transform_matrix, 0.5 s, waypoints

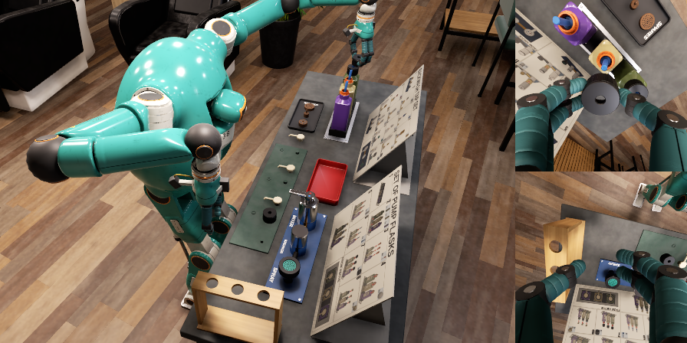R 269 -433 1092, 0 0 -100, -26 97 0, 36, tips 0 -27 145, 12 26 147, -12 26 147. L 481 465 1076, 1 -2 -100, -65 76 -3, 34, tips 0 27 145, 12 -24 147, -12 -24 146. Base. Camera 572 -1028 1866, -22 69 -69, 95 31 0
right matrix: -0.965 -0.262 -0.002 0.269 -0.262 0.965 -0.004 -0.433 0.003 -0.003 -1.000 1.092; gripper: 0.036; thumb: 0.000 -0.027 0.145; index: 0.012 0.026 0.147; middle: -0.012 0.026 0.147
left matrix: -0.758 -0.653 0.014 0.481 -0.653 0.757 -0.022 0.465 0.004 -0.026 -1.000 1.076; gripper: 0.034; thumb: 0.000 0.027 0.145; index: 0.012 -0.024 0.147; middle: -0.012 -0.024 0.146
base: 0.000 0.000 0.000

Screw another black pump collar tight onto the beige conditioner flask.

right matrix: -0.965 -0.262 -0.003 0.269 -0.262 0.965 -0.004 -0.434 0.004 -0.003 -1.000 1.092; index: 0.012 0.026 0.146
left matrix: -0.749 -0.663 0.016 0.481 -0.663 0.748 -0.018 0.469 0.000 -0.024 -1.000 1.071; gripper: 0.019; thumb: 0.000 0.008 0.139; index: 0.012 -0.008 0.141; middle: -0.012 -0.008 0.141
